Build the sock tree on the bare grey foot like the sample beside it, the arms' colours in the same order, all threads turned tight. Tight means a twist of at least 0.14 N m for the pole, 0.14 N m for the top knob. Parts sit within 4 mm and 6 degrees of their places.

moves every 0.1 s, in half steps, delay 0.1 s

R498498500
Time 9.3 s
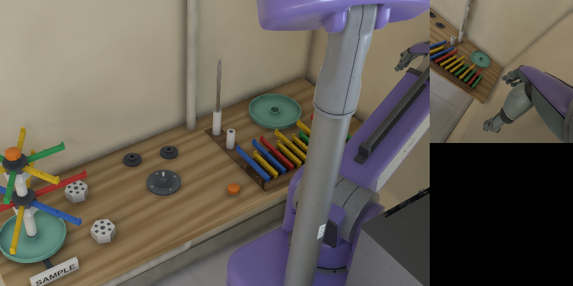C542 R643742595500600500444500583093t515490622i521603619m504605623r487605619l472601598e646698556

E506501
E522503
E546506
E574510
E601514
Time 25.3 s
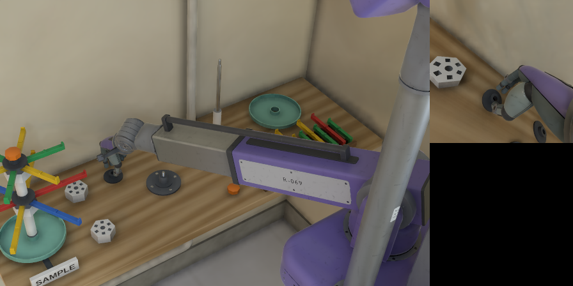C542 R439813575500600500444500583029t515526622i524570623m506570623r491531578l482532570e478756541

R503516499
R503510499499498502500
R502504501
hold
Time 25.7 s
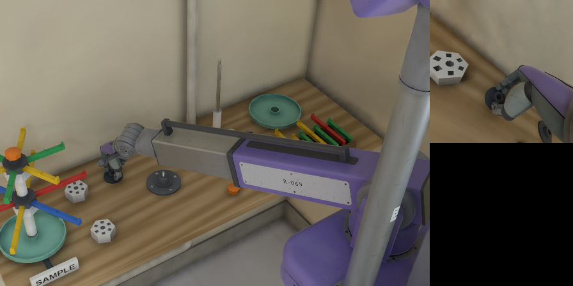C542 R439817575500600500444500583029t515526622i524570623m506570623r491531578l482532570e479759542

hold
Rt500503500i500495500m500497500
R502500501501500498500t500504500i500494500m500496500
Ri500493499m500496500
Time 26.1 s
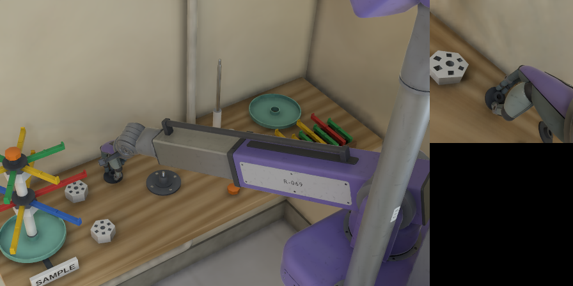C542 R439817575499600499443500582027t515526622i524567623m506569623r491531578l482532570e479759542

Rt499504500i500493499m500496500
R503500499t499498500i500499500m500496500
Rm500496500
Rm500496500
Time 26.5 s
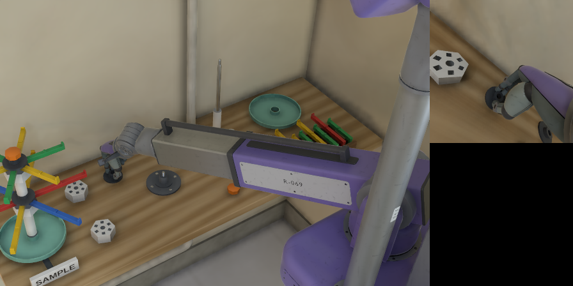C542 R439817575500600500443500582020t515529622i524564623m506563623r491531578l482532570e478759542

Rm500496500
Rt500503500i500497500m499500500
Rt501509498i499495499m500499499r501499497l501500498
Rt502515496i499493498m500497498r501499496l502499496
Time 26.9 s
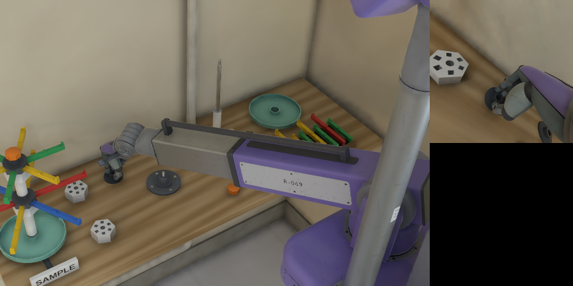C542 R439817575500600500443500582020t515527622i524562623m506561623r491531578l482532570e478759542

Ri499493498m500495498
Ri499492498m500494498r500499496l502499496
Rt501512497r500499496l501499496
Rr500499496l501499496
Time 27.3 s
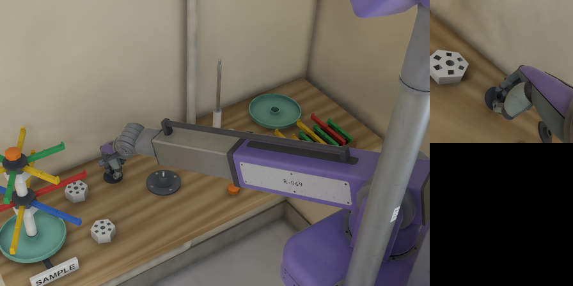C542 R439817575500600500443500582017t515530621i524562623m506561622r492530574l483531566e478759542

Rr500499496l501499496
Rr500499496l501500497
R504496500
R516474503r500499496l501500498
R535452509502500501500
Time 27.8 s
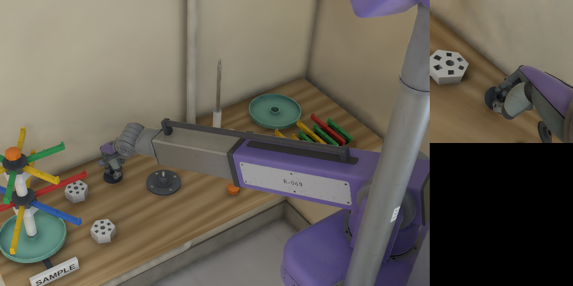C542 R439817575500600500443500582017t515530622i524562623m507561622r492529569l484530560e479759542

R571446518t501512496r500499496l500501498
R600454527
R615458532
R617462533r499501498l500501499
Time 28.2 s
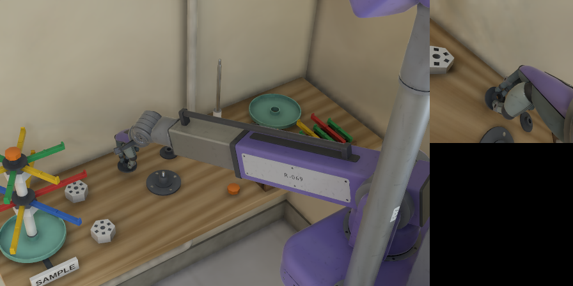C542 R452808579500600500443500582017t515529622i524562623m507561622r492528566l483530558e491751544

R618464535502502501500
R617466537
R617468542r500501498
R616472545
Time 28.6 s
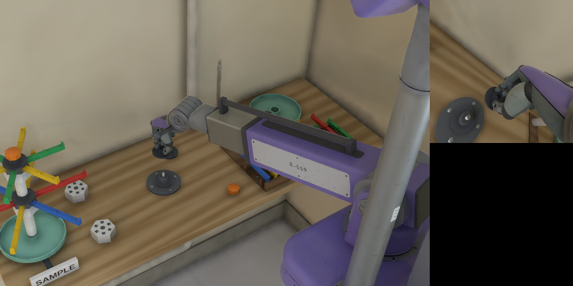C542 R477800586499600501444498583017t515529622i524562623m507561622r492529565l483531556e514744548

R616476550500500500500
R614480553
R614484558498500499500
R611488561498500499500
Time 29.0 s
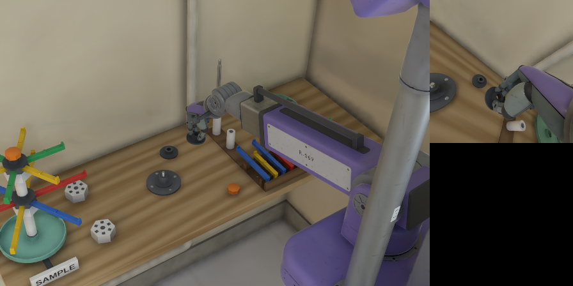C542 R501795596498600501444498583017t515529622i524562623m507561622r492529564l483531556e535740555

R608496566
R602506570500500500500
R588528577
R565550580
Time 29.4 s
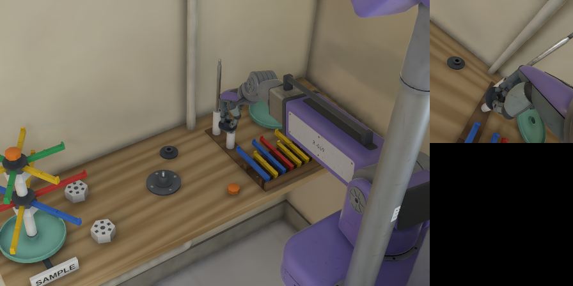C542 R524795610498600500444499583017t515529622i524562623m507561622r492529564l483531556e554739567

R531574577500500496500
R501588566
R490582546502502496500
R493562525
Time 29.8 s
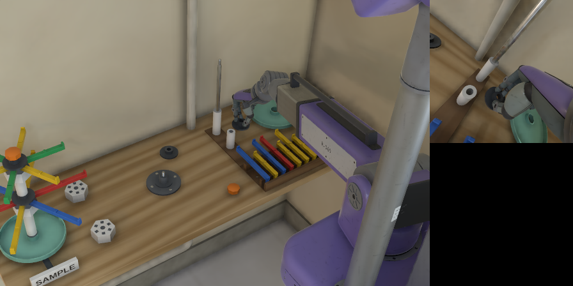C542 R532809626499600499443501582017t515529622i524562623m507561622r492529564l483531556e559752583

R496532509503500499500
hold
hold
R500500500
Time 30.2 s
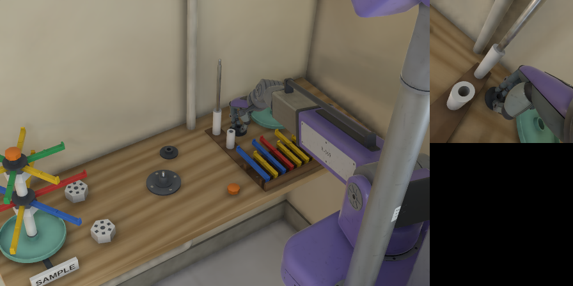C542 R531817630500600500444500583016t515530621i524562623m507561622r492529564l483531556e557759587

hold
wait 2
R500498500
hold
hold
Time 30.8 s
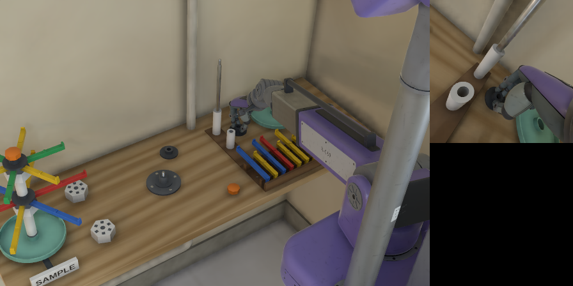C542 R531817630500600500444500583017t515530621i524562623m507561622r492529564l483531556e557759587

hold
R501500498m499495498
R501502498499500502500t501505498i499496499m500498499
R502502496t500499500i500501500m501500500r500500499
R502504496499500502500m500501500r499500500
Rt500499500i500501500m500501500r499500500
